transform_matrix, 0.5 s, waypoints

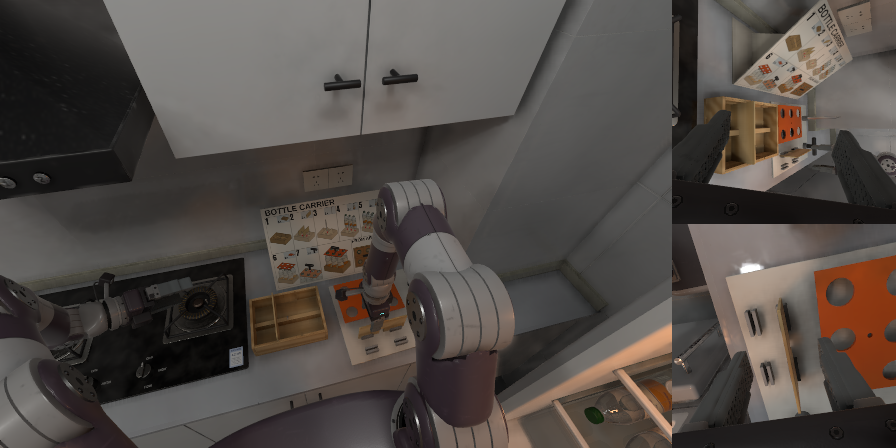R 374 -224 944, 0 0 -100, 100 0 0, 61. L 502 249 1081, 42 -80 -43, -20 -54 82, 94. Base. Head -16 47. Camera 20 -20 1747, 66 -18 -73, -27 -96 0
right matrix: 0.000 1.000 0.000 0.374 1.000 0.000 -0.005 -0.224 -0.005 0.000 -1.000 0.944; gripper: 0.061
left matrix: 0.887 -0.200 0.417 0.502 0.254 -0.542 -0.801 0.249 0.386 0.816 -0.430 1.081; gripper: 0.094
base: 0.000 0.000 0.000
head: -0.271 0.814

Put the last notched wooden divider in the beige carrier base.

right matrix: 0.002 1.000 0.000 0.375 1.000 -0.002 -0.002 -0.241 -0.002 0.000 -1.000 0.932; gripper: 0.029
